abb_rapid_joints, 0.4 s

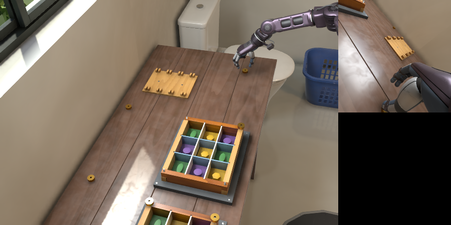R joints 94 75 -117 73 122 -35 -38, 505 -458 61, 0 1 -100, 95 31 0, 39, tips 13 13 105, 20 65 106, 5 65 105, -8 33 55, -18 33 50. Torso joints 651. Base. Camera 308 958 1076, 28 -69 -67, -95 -31 -7
MoveAbsJ [93.7,74.9,-117.2,72.7,122.1,-35.2,-37.7], vmax, fine, tool0;
g_MoveTo 39.0;
Set_thumb [12.6,13.2,104.9];
Set_index [19.9,64.9,105.7];
Set_middle [5.0,64.8,105.5];
Set_ring [-8.2,33.5,55.4];
Set_little [-18.1,33.2,49.9];
Set_torso [650.7];
Set_base [0.0,0.0,0.0];

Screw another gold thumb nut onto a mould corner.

MoveAbsJ [89.6,72.9,-119.3,65.1,131.2,-32.2,-44.9], vmax, fine, tool0;
Set_thumb [13.2,13.9,105.0];
Set_index [19.9,65.1,105.7];
Set_middle [4.9,64.1,105.6];
Set_ring [-8.2,33.6,54.9];
Set_little [-18.0,33.2,50.0];
Set_base [0.1,0.1,0.0];
